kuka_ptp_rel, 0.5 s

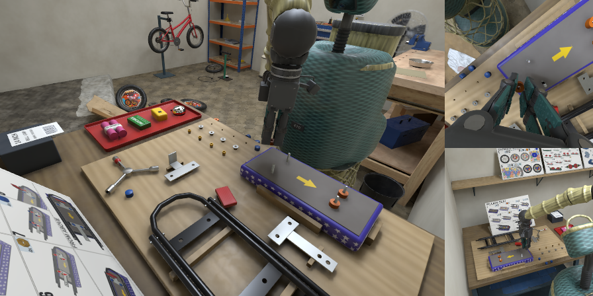R joints 161 -2 43 107 -14 -59 97, 555 135 121, 0 0 -100, 75 67 0, 15. Torso joints 403. Camera 978 428 415, -55 -62 -56, -77 64 5

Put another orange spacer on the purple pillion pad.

PTP_REL {A1 0.47, A2 -2.59, A3 1.84, A4 0.01, A5 1.76, A6 1.21, A7 1.64}
GRIP(13.9)
